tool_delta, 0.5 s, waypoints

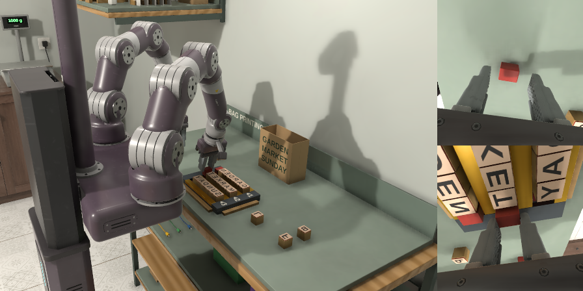R -34 647 1292, -20 94 29, -84 -1 -54, 28. L -164 651 1493, 0 100 -1, 90 0 44, 52. Base. Camera 1526, 1 40 92, 100 -2 0

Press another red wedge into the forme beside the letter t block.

R503500509500500500490 L500500500 B500500500
